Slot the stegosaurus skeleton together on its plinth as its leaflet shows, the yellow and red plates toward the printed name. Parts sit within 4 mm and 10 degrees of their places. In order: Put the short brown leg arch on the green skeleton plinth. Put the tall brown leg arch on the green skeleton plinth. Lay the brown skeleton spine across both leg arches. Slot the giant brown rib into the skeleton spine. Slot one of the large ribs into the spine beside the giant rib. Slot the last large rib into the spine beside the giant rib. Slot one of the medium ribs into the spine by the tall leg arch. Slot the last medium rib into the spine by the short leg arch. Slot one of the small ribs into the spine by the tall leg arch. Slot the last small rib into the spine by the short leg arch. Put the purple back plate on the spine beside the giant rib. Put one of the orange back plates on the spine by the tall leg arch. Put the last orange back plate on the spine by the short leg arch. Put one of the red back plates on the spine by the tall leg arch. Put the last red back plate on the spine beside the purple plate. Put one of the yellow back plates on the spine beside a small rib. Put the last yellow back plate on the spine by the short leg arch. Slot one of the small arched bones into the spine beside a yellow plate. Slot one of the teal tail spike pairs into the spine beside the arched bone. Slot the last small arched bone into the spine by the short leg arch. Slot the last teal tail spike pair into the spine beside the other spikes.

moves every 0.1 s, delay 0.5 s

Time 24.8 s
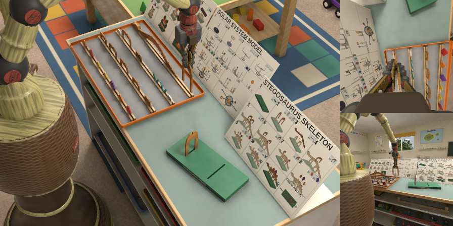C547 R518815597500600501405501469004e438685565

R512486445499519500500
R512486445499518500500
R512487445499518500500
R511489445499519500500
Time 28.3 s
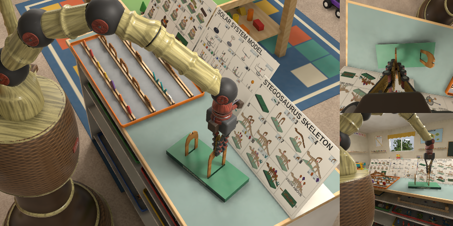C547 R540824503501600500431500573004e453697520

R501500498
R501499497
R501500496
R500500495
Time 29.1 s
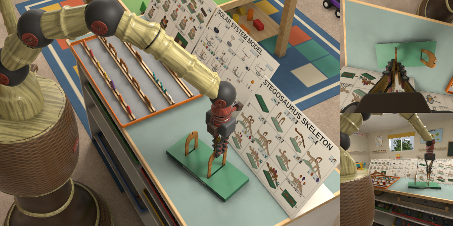C547 R541825502503600503432500573005e453698518

R500501504498500502500
R501502504498500503500
R501503502
R499504501
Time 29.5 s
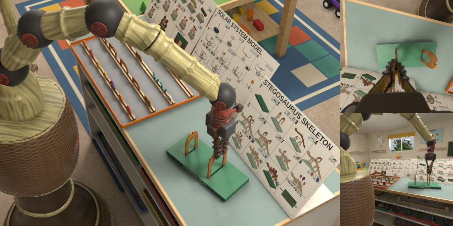C547 R540825501503600503432500573005e452697518

hold
hold
hold
hold
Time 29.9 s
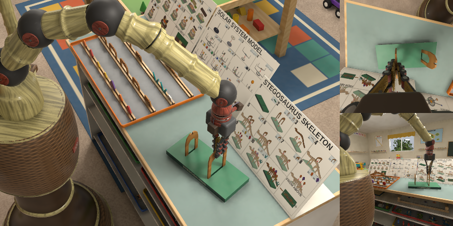C547 R541826503500600499432500573005e454699520

R499502500
R499505500
R499507500
R499504500
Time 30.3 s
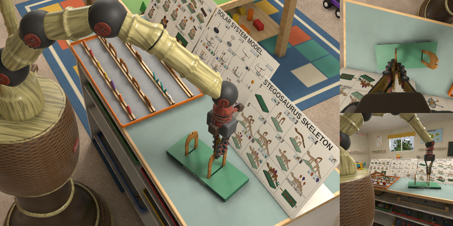C547 R540827503500600500432501573004e454699519

hold
hold
hold
R499498500500500500512
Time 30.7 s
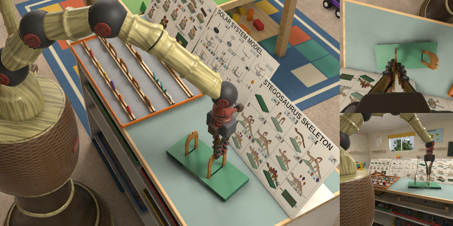C547 R540829503500600500432500573005e455700519

hold
hold
hold
hold
hold
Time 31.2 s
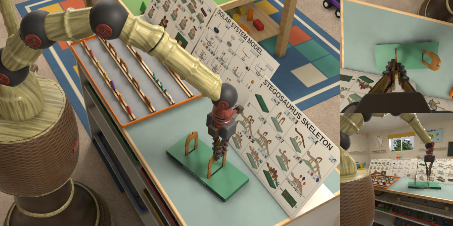C547 R540829503500600500432500573005e455701519

hold
hold
hold
R499490499
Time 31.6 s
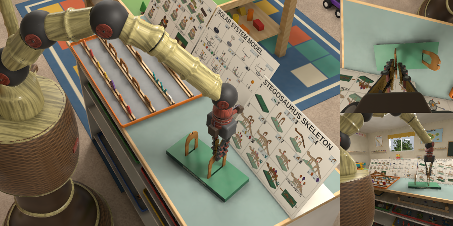C547 R540829503500600500432500573018e455701519

R499480500
R498467501
R496463505501499500507
R494469513501497500500
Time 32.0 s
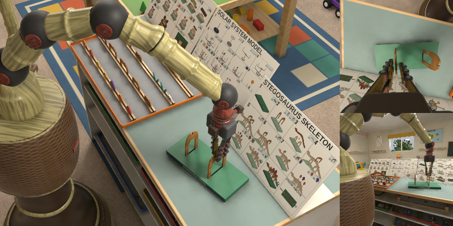C547 R540829503500600500432500573018e455701519

R491482524500494500500
R487494538500491500500
R483500548500490500500
R480502553500489501500
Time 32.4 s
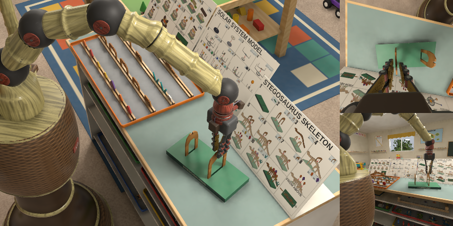C547 R540818504501600500431501573018e451694520

R480502553500488500500
R480502553501488500500
R480503552501488501500
R481502552501489501500
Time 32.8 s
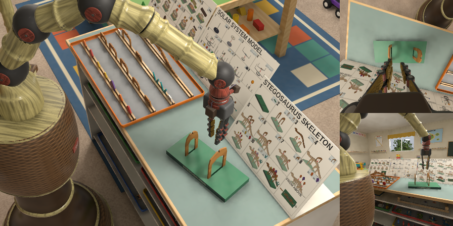C547 R536814516501600500425501566025e447688528

R481503553501489500500
R481502553501488500500
R481502553501488500500
R480502553501488500500
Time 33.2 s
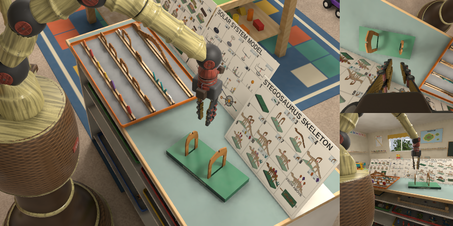C547 R528816538501600500415501552025e442685539

R480503552501489500500
R481502552501489500500
R481502553501488501500
R480502553501488501500
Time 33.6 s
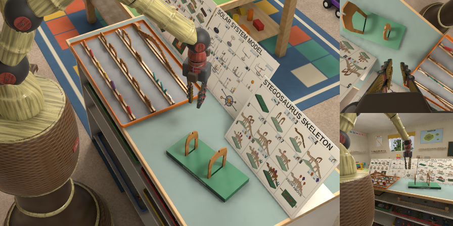C547 R519818564501600500406501535025e439683550

R481503553501488500500
R481502553501488500500
R481502553501489500500
R481502552501489500500
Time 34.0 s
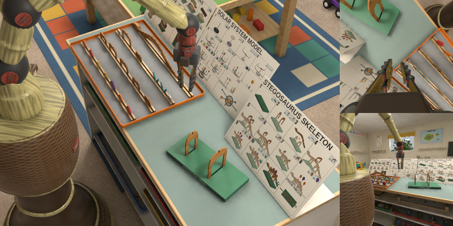C547 R512820584501600500402501520025e435683560

R480503552501488500500
R481502553501488500500
R481503553501489500500
R481503552501489500500
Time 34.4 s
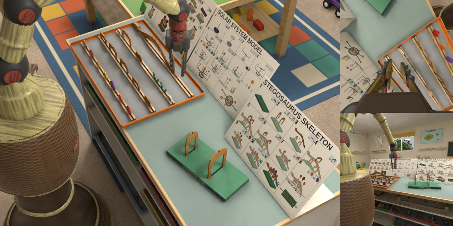C547 R504822607500600500400500503025e432685572

R480503552501488500500
R481502553501488500500
R481502553501488500500
R481502552501488500500
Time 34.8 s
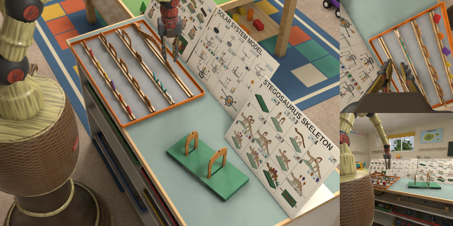C547 R496823629500600500401500486025e430688584

R481503550501489500500
R484507543501491500500
R487512533501493500500
R492514519501495500500
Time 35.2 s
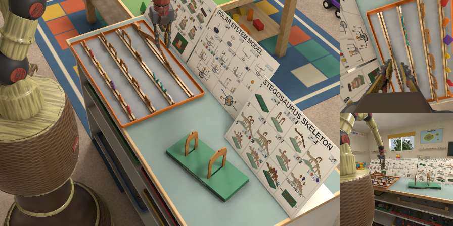C547 R487825655500600500406500467025e427694596

R496513507
R498510501
R499506499
Re506506507
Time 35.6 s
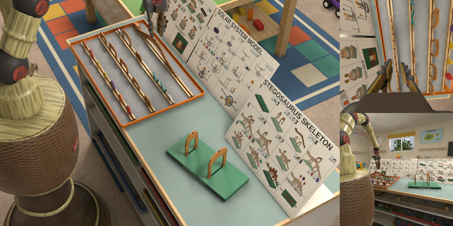C547 R481828672500600499411500455025e425702606

hold
hold
hold
hold
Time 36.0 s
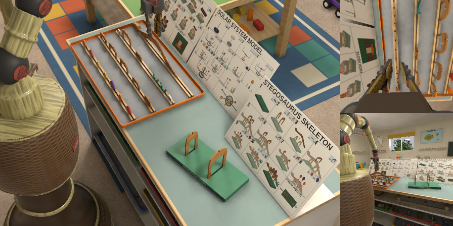C547 R480834676500600500412500452025e425705609

hold
hold
hold
hold
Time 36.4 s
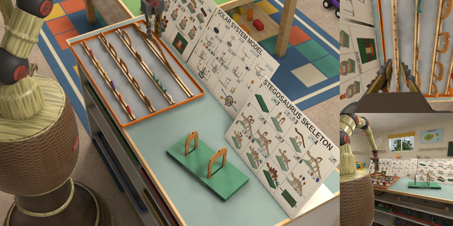C547 R480835676500600500412500452025e425705609

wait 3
R498501499
R497505499
R498510499
R499513499
R499514499
R498512499
R499508499
R499504499
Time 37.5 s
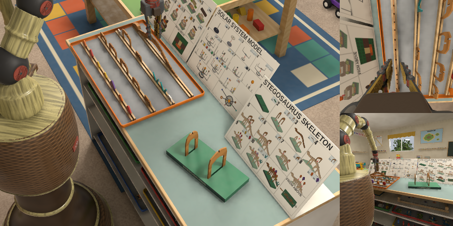C547 R479837676500600500412500452025e426706609

R499501499
hold
R499499499500500500475
hold
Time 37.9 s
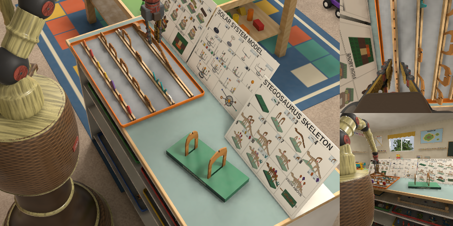C547 R479843676500600500412500452025e427710611

R499498499
hold
hold
hold
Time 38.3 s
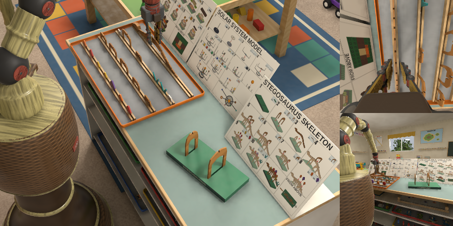C547 R479844676500600500412500452025e427710611

hold
hold
hold
hold
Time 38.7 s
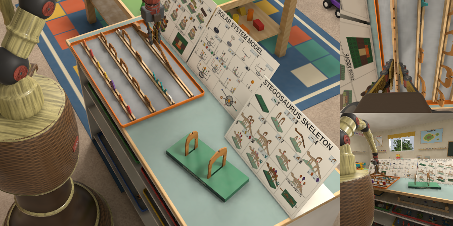C547 R479844676500600500412500452006e427710611

R499490499
R499480498
R500470494
R502468487
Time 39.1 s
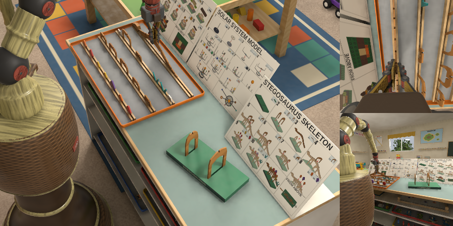C547 R480844676500600500412500452005e427710611

R506473474500499500500
R511480462500498500500
R514485453500497501500
R515487449
R514488447499498500500
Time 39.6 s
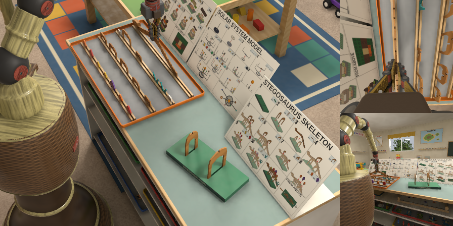C547 R480836674500600500412501452005e425703607

R514488447499497499500
R514487448
R515488448499498500500
R515488448499498500500
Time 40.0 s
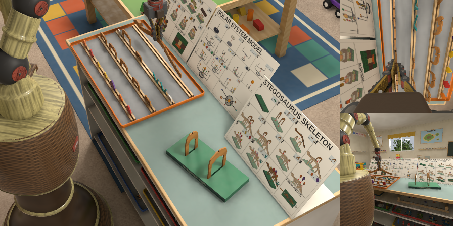C547 R485828658500600501414501450005e427694596

R515488448499497500500
R514488447499497500500
R514488447499498500500
R515488447500498500500
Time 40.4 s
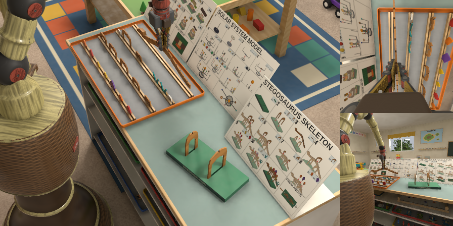C547 R493824633501600501415501447005e428687584

R515488448500498500500
R514488448499497500500
R514488448
R515488447499498500500
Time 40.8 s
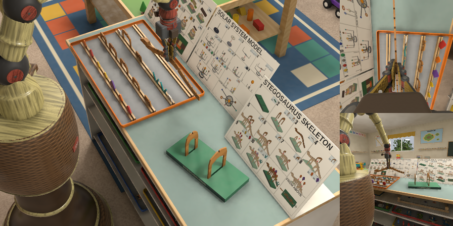C547 R499819611500600501418501443005e430682572

R515489447499498500500
R515489447499497500500
R515488448499497499500
R515487448500498499500
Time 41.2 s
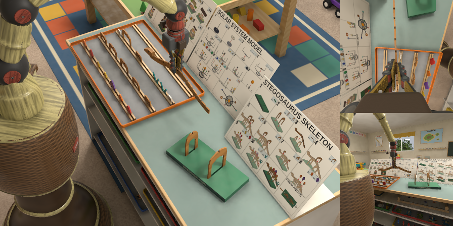C547 R506815589500600501420501441005e431679560

R515488448500498500500
R515490447499498500500
R514494447499498500500
R515497447499497499500
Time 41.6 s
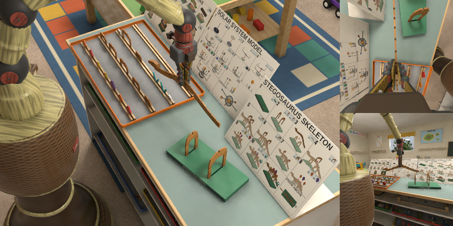C547 R512812570500600501422501438005e432677550

R515500447
R514502447500498500500
R513504449500498500500
R512508457499498499500
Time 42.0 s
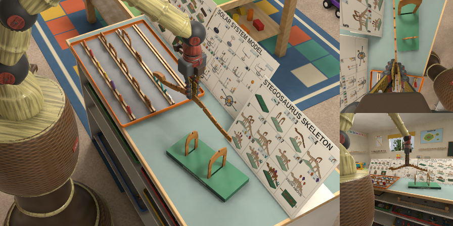C547 R520808545500600501424501435005e435678540

R508513468499498499500
R503516482
R501514493
R499510498
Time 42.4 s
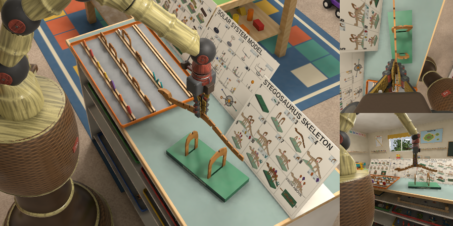C547 R527809523500600502426501433005e440682530

R499505499
hold
hold
R499499500
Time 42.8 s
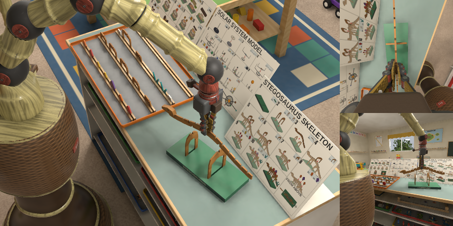C547 R530816514501600501427501431005e444686526

hold
hold
hold
hold
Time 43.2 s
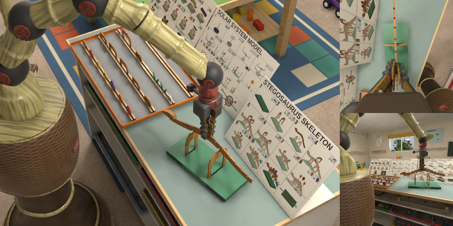C547 R530817514501600501427501431005e444687525

hold
hold
hold
hold
hold
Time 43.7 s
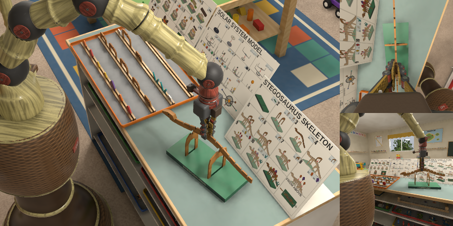C547 R530818514501600501427501431005e445687526

R498501500499499501500
R498504499
R499507499
R499507499
R499506500
R499504500
R498502499
hold
R497499498
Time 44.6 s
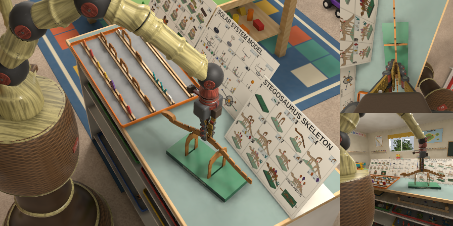C547 R530820514500600500428500431005e446689526

R497499498
R498499499
R500499500
R500500500
